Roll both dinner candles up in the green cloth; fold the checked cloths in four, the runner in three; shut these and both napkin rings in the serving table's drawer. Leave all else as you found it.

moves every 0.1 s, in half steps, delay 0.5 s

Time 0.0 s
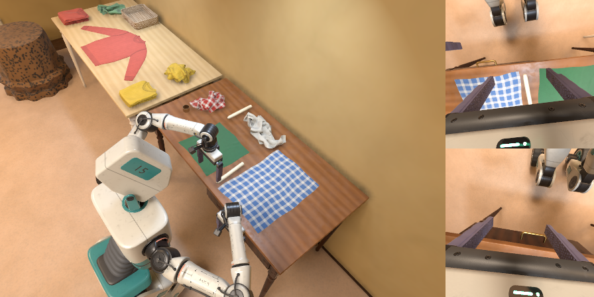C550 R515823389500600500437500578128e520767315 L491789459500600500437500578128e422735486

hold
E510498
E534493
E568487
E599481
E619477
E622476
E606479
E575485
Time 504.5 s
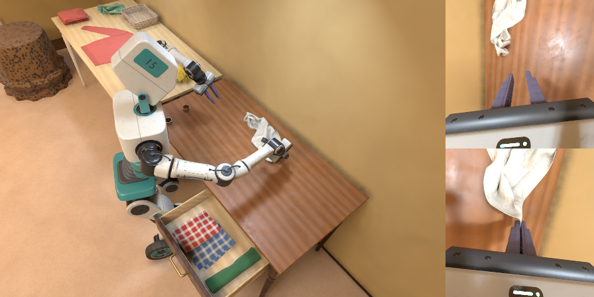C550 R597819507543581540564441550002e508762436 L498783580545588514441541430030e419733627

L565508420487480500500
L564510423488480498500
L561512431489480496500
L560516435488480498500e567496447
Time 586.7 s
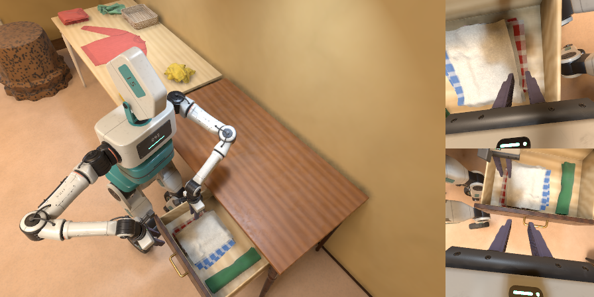C550 R439813384529593523560501420040e344745367 L472860437499600498440501580033e512764495

L527432520498500504500e519456543
L527434520498498504505
L527438522500492503500
L526440528501486502505
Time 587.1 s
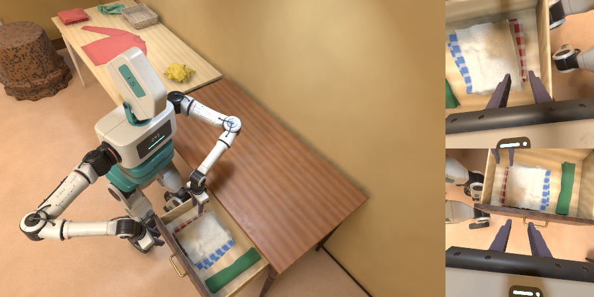C550 R439813384530593523560501420040e344745367 L476845440496600496440501580044e517756502

L526442535502480503500
L528442541502476503505
L529444546502474503500
L531446552502474503505
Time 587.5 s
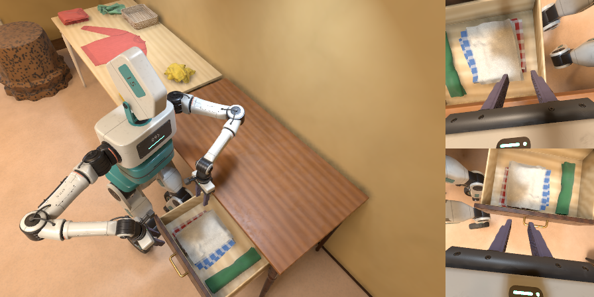C550 R439813384530593523560501420040e344745367 L482830444493600494439501579055e522747512

L533446555502472503500
L529450553502472503500
L518468534503482500500
hold
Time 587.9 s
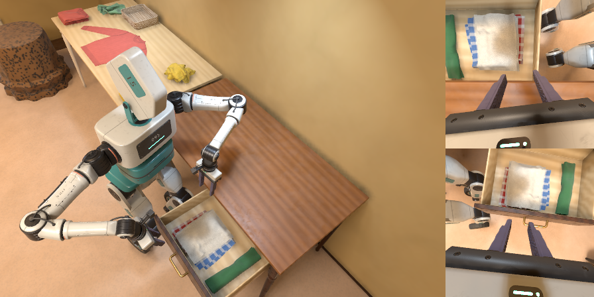C550 R439813384530593523560501420040e344745367 L488817453492600493428499569065e524740523

hold
hold
hold
B500500504
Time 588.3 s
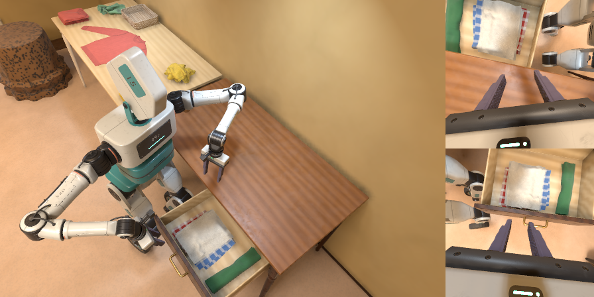C550 R439813384530593523560501420040e344745367 L495805464492599493415497552070e524735540

B500500509
B500500516
B500500523
R502500499 B500500530
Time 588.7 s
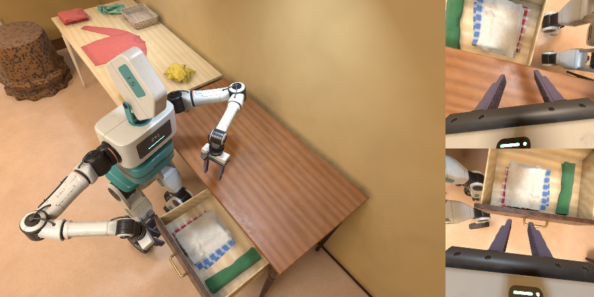C550 R439813384529593523560501420040e344745367 L495805464492599493415497552070e524735540

B500500536
R501500502 L501500502 B500500542
B500500547
B500500552
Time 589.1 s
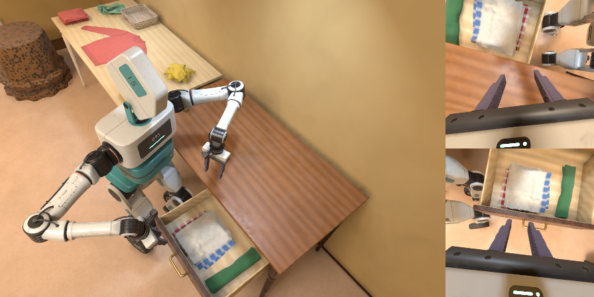C550 R443813386529593524563501422040e347745366 L496805468492599493413497549070e523735543

B500500558
B500500563
B500500567
R502500499 B500500571
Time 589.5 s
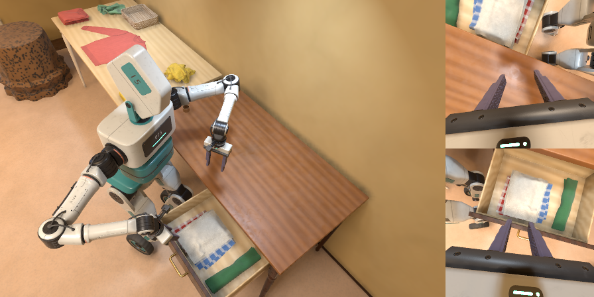C550 R455813391526593528571501430040e361745361 L498805479493599492408497539070e517735556

B500500574
R500500502 B500500577
B500500580
B500500582
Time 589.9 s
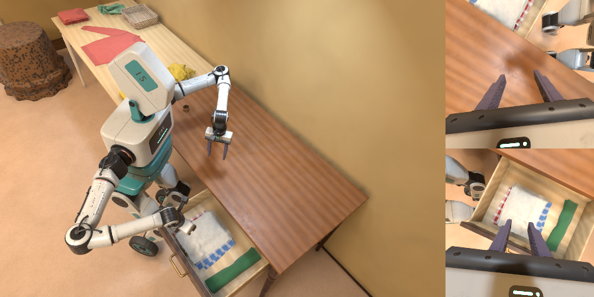C550 R473813402520593532583501444040e385745356 L499805496495599491402497522070e504735575

L500500502 B500500583
B500500584
B500500584
B500500584
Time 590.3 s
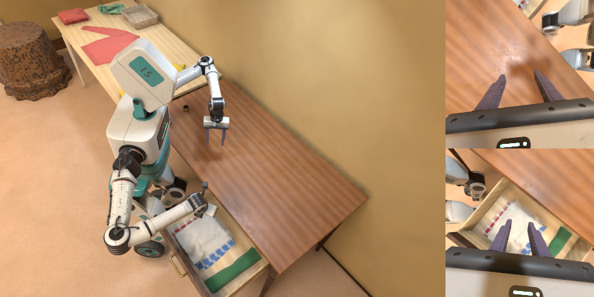C550 R494813424511593536594501467040e425745357 L495805522497599490400497496070e477735601

B500500584
B500500582
B500500580
B500500578
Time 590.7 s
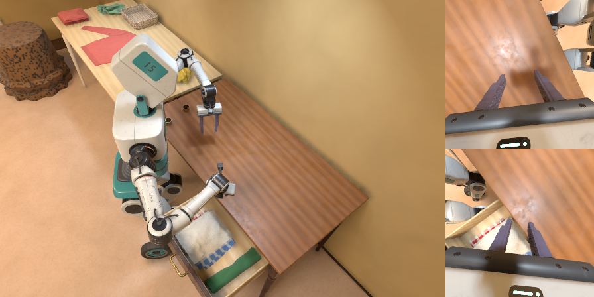C550 R509813450502593538600501492040e459745367 L485805545500599490404497471070e447735616

B500500575
B500500571
B500500568
B500500564
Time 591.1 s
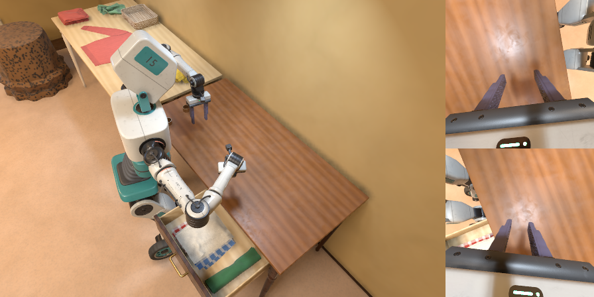C550 R516813474493593537599502514040e482745380 L472805562502599490413497450070e423735623

B500500559
L501500499 B500500553
R501500499 B500500548
B500500543
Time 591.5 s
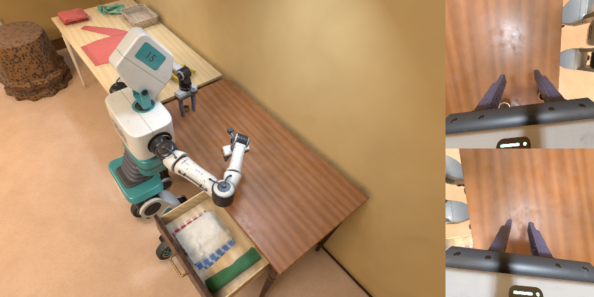C550 R517813500485593535593501536040e506745402 L455805576504599491427497432070e393735624

B500500537
B500500530
B500500524
B500500518
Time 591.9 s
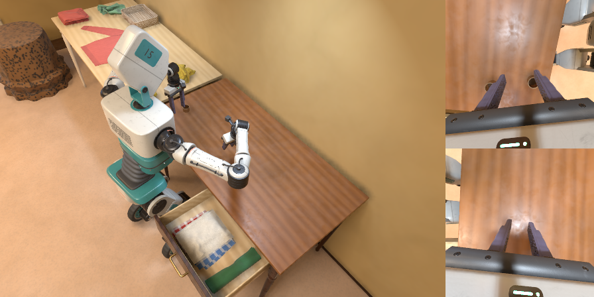C550 R514813520480593531586501552040e521745422 L440805584506599491440497420070e370735621

R500500497 L502500499 B500500511
hold
hold
hold
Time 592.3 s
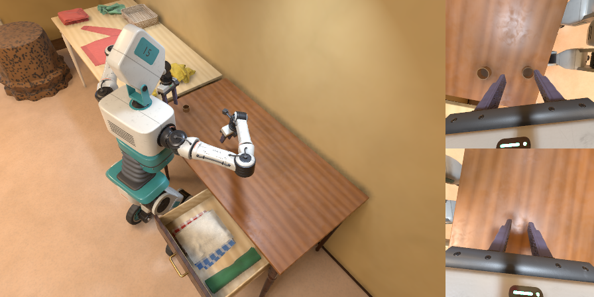C550 R511813532476593529580501560040e528745436 L430805587507599492448497414070e355735616

hold
R490496502499504498503 L507506510503486498500
R482494505498508497506 L514510520505472494500
R477492509499510496500 L515512521507466493500
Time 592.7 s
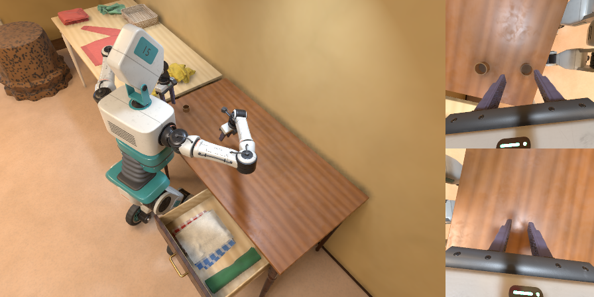C550 R510813535476593529578501562040e530745441 L428805588507599492451497413070e351735614

R476492507499510496509 L513512523507464493500
R477492506498510497500 L516512523504464492500
R478492508498512497503 L516512523504466492500
R477492509499512496500 L516512523505466489500
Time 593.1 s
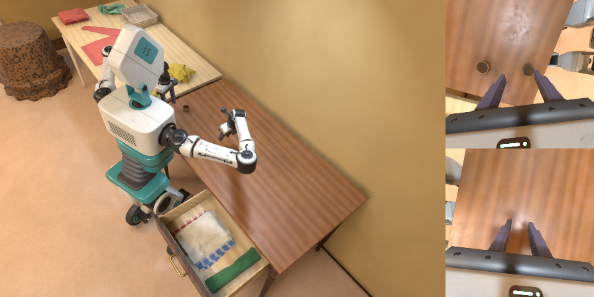C550 R508812535477593529579501561040e530745441 L429806589508599494457499410070e351735615

R477492506499510496500 L516512523505466489497
R477492506498510497500 L516512523505466489500
R477494506498510497505 L516512523504468488500
R476492507499510496500 L515510521504468488500e496504501
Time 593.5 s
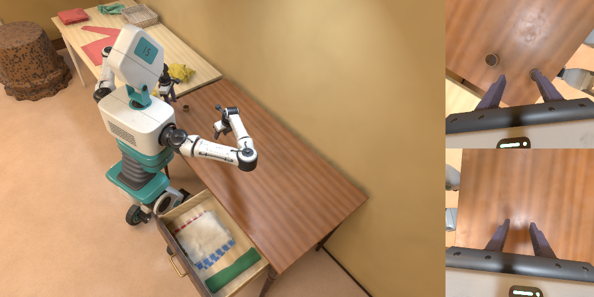C550 R503811537483594529585499553052e531743444 L433809595515599503486505401070e351737615

R476492507499510496503 L515510521501466487500e496502501
R477492506501510497500 L516512523501468487500
R478492508501510497503 L517512525501468487500
R477492506499510496500 L516512523501468484500
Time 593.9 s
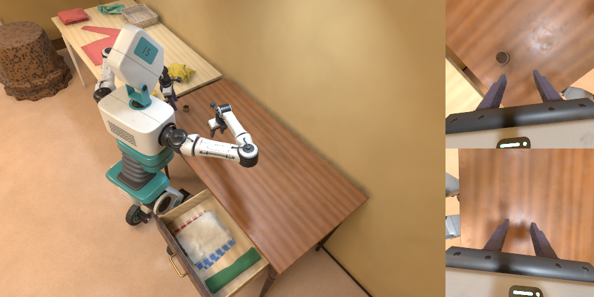C550 R498809538488595529589497546057e533741448 L436812600522597510512508401067e350739615

R476494507499510496503 L516512523501468484500
R476494507499510496500 L513512523499468484500
R480492506501510497500 L515510521499470484500
R488494504 L509506513500482490500
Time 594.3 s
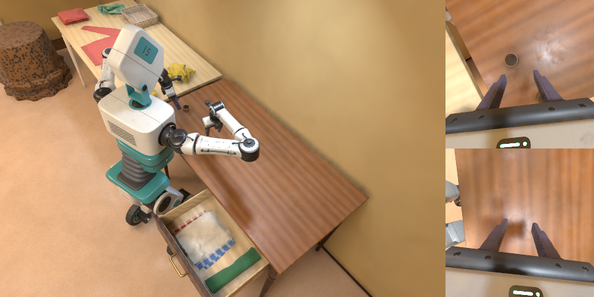C550 R494807539493595530591494540063e534739452 L439814604527595516533507406067e350739615

R496498501
hold
L500500500500500500500
L501504502500500500497
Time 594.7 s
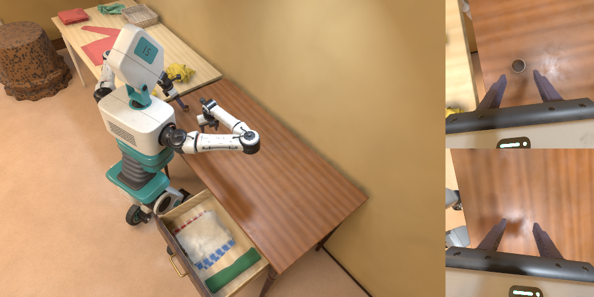C550 R488806541499595530594491533066e534736460 L442817609533592523556501417067e350743615

L510524508
L518548512e519516504
L519554514
L518548512
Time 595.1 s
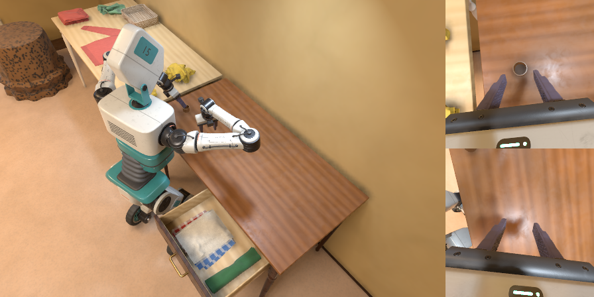C550 R487805541499595530594491531066e535735462 L443817610534591525560500420067e349744615

L514538510500500500497
L511530509
L509520506
L505514504
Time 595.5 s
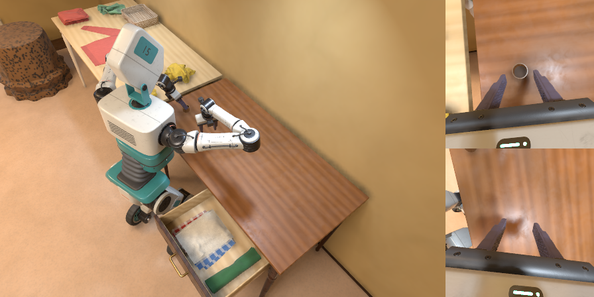C550 R487805541499595530594491531066e535735462 L446824612534591525560500420064e352746616

hold
hold
L500500500500500500497
L500500500
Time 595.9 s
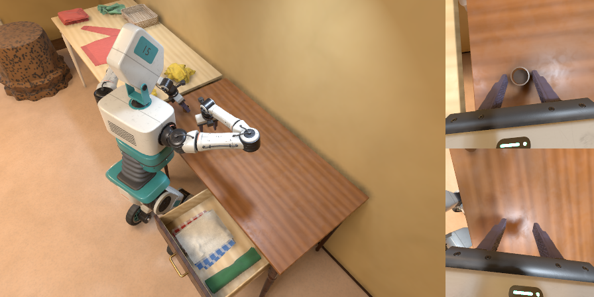C550 R487805541499595530594491531066e535735462 L449832614533591525560500420061e356751616

hold
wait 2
L500500500500500500497
hold
L500500500500500500497
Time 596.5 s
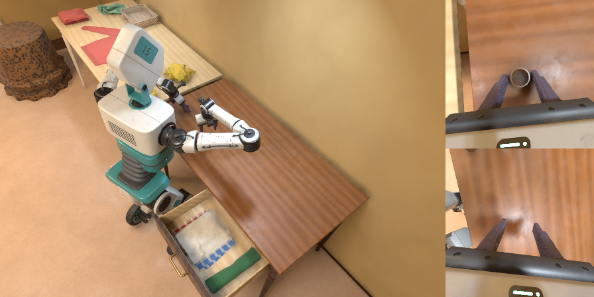C550 R487805541499595530594491531066e535735462 L449833615534591525560500420060e357752616

hold
L500500500500500500497
hold
L500500500500500500497
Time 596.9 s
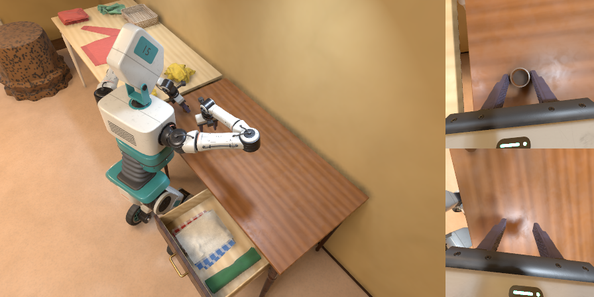C550 R487805541499595530594491531066e535735462 L449833615534591525560500420055e357752616

hold
L500500500500500500497
hold
L500500500500500500497
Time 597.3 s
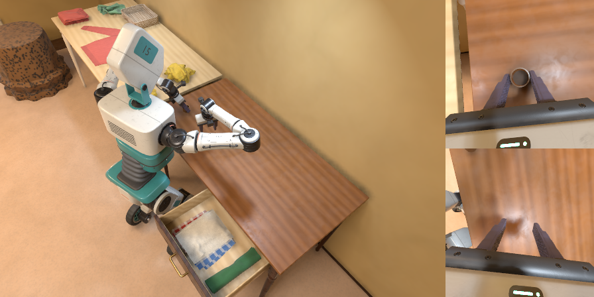C550 R487805541499595530594491531066e535735462 L449833615534591525560500420049e357752616

hold
hold
hold
hold
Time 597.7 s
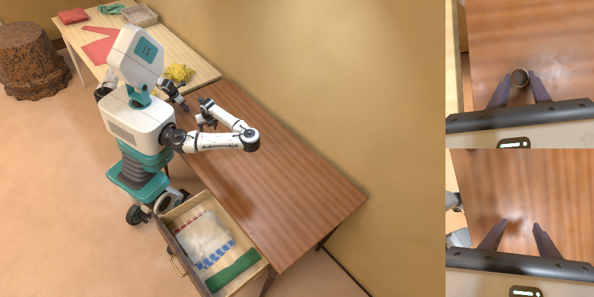C550 R487805541499595530594491531066e535735462 L449833615533591525560500420043e357752616

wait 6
R498500501 L500478500
R497500502 L500456500
R494500502 L497448502
R492500503 L497454502
R489500505 L498456504e490470500
R487500506e496488519 L496460505
R486500507 L489462512500498500500
R481500511 L481464518
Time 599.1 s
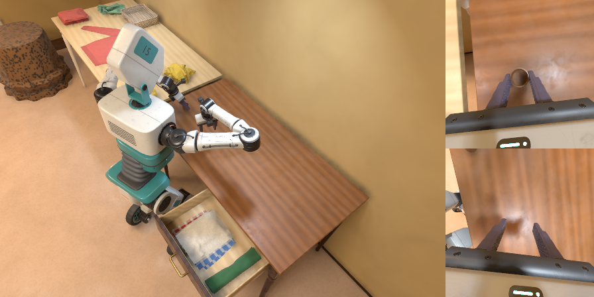C550 R487805541499595530594491531066e535735463 L449827615534591525560500420043e356750616

R473502517 L469464529500498500500
R464502522 L460464537500496500500
R457504525 L449464545500496500500
R452504529 L440466551500496500500
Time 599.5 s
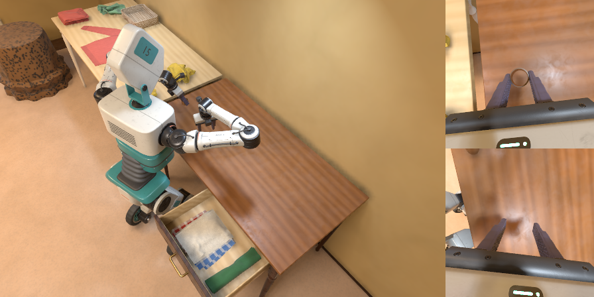C550 R485805543499595530594491531066e534733466 L448818616534591525560500420043e354744616

R448504531 L438466555500496500500
R445506533e474482581 L438470558500496500500
R442506535 L439472557500496500500
R439506535500500500500 L442474553500496500500
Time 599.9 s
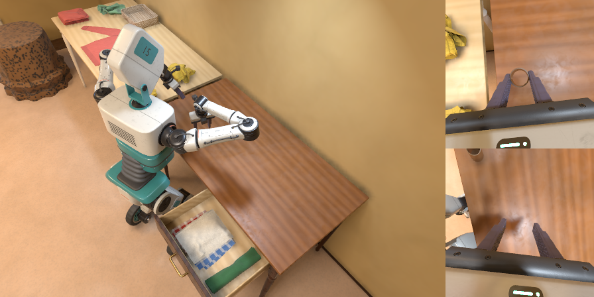C550 R478806547499595530594491531066e534731475 L441810623533591526562500422043e346741615

R439506535 L447478546500496500500
R442508535 L455484541e470496484
R443508534 L469488529500496500500
R445508533 L480492516
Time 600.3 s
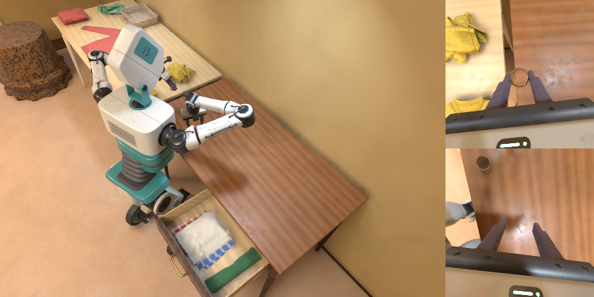C550 R466807553500595530594491531066e530728492 L427803635533591527564499423043e332741611

R447508532499500503500 L491496508501498502500
R448510534499502506500e463506545 L498498504
R448514534499502506500e462508543 L500500500
R447516532499502506500e462512541
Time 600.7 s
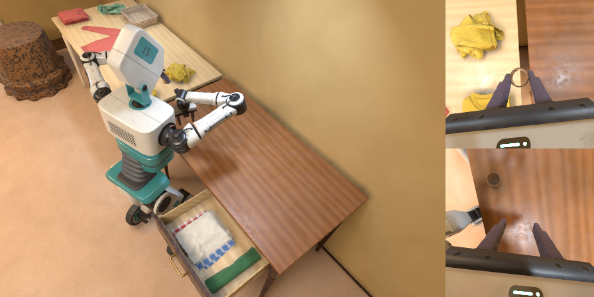C550 R453809561500596529595491531066e521726510 L417798644533590527566499425043e323741607

R447518532500502507500
R447518532500502507500
R445520533500502507500
R450518533499502506500
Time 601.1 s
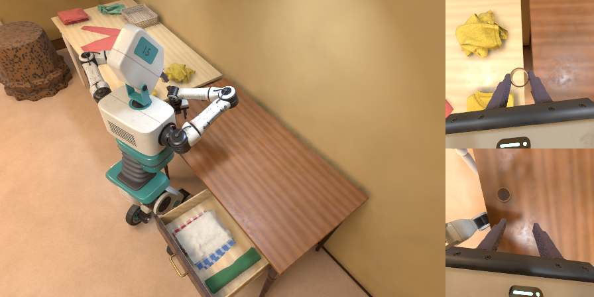C550 R442811569498596529595493530066e512728522 L415798646532591528567500426043e322740606

R469512519
R490504507501500502500
hold
hold
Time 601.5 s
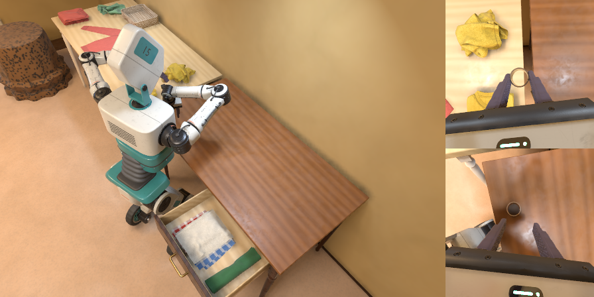C550 R430815576494596528596498529066e503731531 L415798646531591528567500426043e321741606

R497526507500500500497
R495550513
R494556516
R496548515
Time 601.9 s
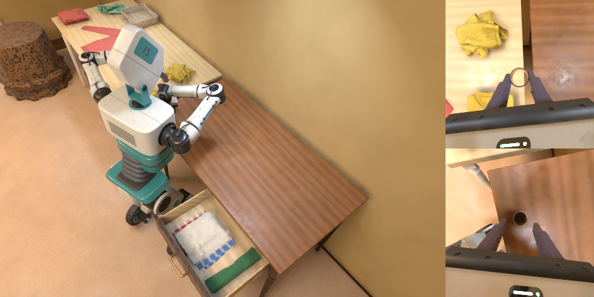C550 R424817579492596527596500528066e498734535 L415798646532591528567500426043e321741606

R496540512
R498532508501500502497
R499522506
R498512504
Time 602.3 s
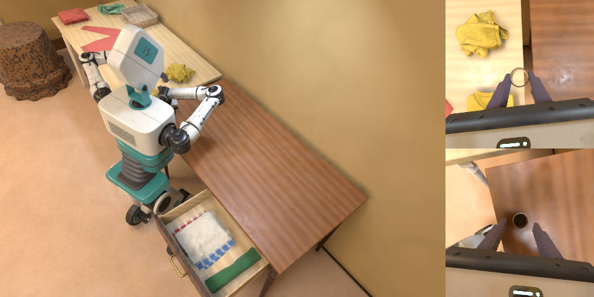C550 R424824581492596527596500528065e497738536 L415798646532591528567500426043e321741606

hold
R500502500
R500500500500500500497
hold
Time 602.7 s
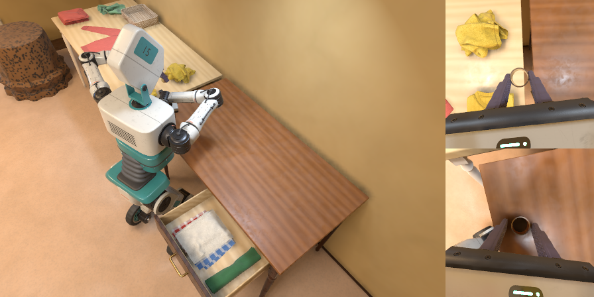C550 R423832583492596527596500528060e495744538 L415798646532591528567500426043e321741606

R500500500500500500497
hold
R500500500500500500497
hold
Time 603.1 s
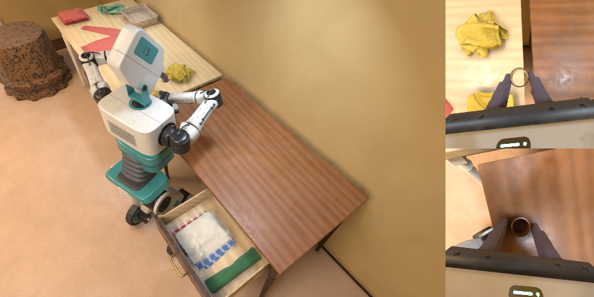C550 R423833584492596528596500528057e494745538 L415798646532591528567500426043e321741606

R500500500500500500497
hold
R500500500500500500497
hold
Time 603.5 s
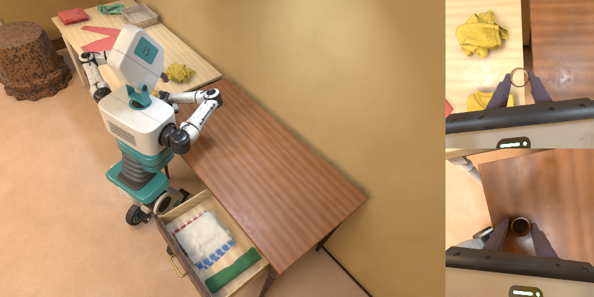C550 R423833584492596528596500528051e494745538 L415798646532591528567500426043e321741606

R500500500500500500497
hold
R500500500500500500497
hold
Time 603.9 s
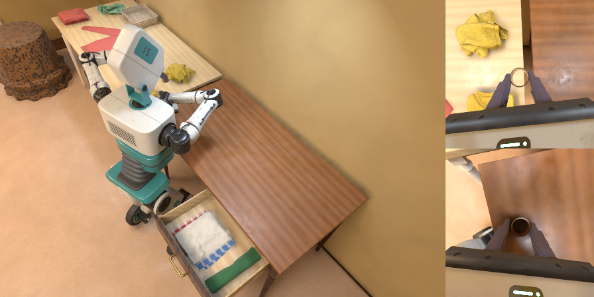C550 R423833584492596528596500528045e494745538 L415798646532591528567500426043e321741606

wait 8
R502476499e499476498
R503452498e504464495
R506442498
R509448496
R509458496
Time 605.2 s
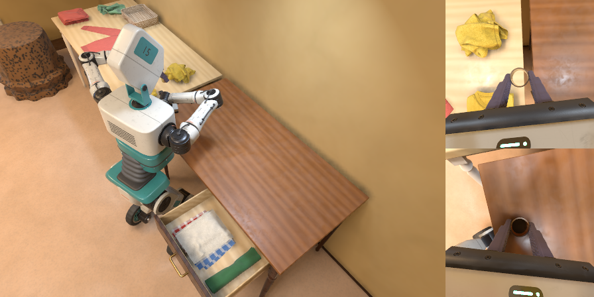C550 R423833584492596528596500528042e494745538 L415798646532591528567500426043e321741606

R511468495499502498500
R513478494499508498500
R515484494497514499500 L502500499
R521488495498518501500 L505500497
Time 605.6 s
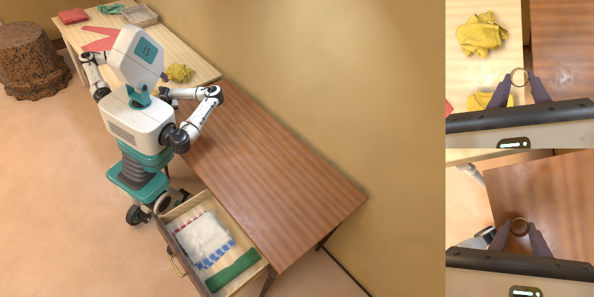C550 R424824583492596528596500528042e496739537 L415798646532591528567500426043e321740606

R527488496497520499500 L507502495500502500500
R531488496497522499500 L505502494
R535490495497524499500 L507502493
R543492495497524499500 L509502492500502500500
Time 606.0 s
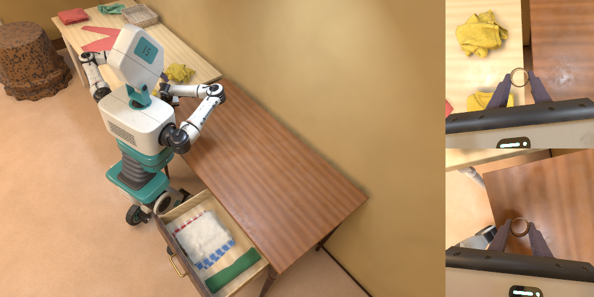C550 R426817582493596527597500524042e498735535 L415798646532591528567500426043e321740606

R547492497497524499500 L509502489
R551492496497526499500 L511504488
R555492496497526499500 L513504486
R560492495499528498500 L514504485500502500500
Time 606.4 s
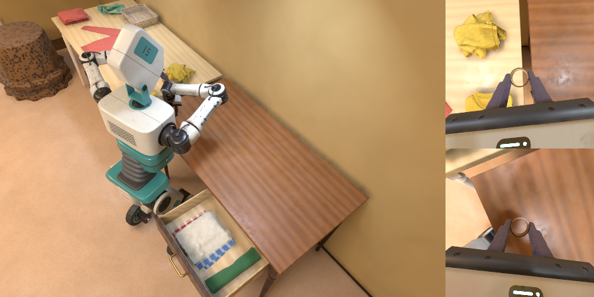C550 R432815581497596526600500509042e500733533 L416798645532591528566500425043e322740606

R563492496499528498500 L516504484
R568494497499530498500 L517504483500502500500
R574494498499530498500 L519504482
R577494495502532499500e529492465 L519504482500502500500
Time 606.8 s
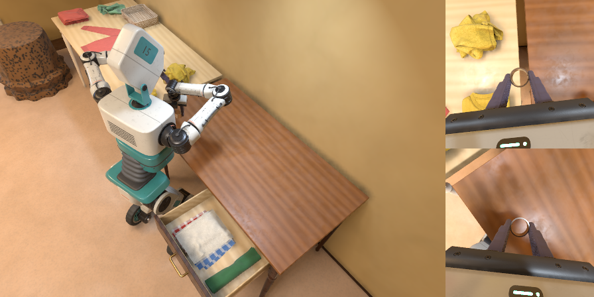C550 R443813580502597525599500489042e505731529 L418799642532591528566500425043e323740607

R581496495502532499500e528492463 L520506479
R584496495501532497500e530492460 L521506478500502500500
R588496497501534497500 L521506478
R593496497502534496500 L523506477500502500500
